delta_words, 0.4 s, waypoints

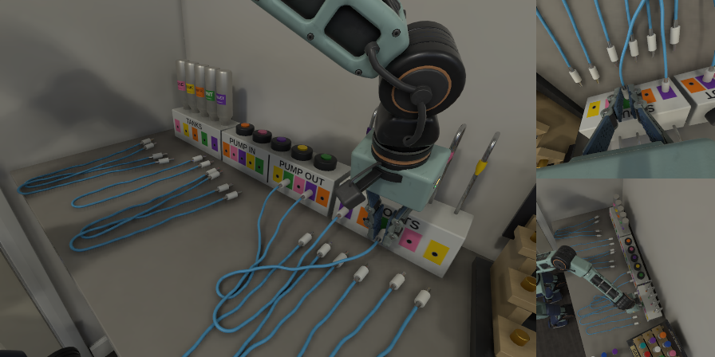R 207 299 342, 24 93 27, -75 0 67, 12. Base. Camera 1227, 3 52 85, 100 -6 0

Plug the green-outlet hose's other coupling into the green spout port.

R right 9 up 3 away 11 tipaway 1 tipright 1 close 12 B500500500
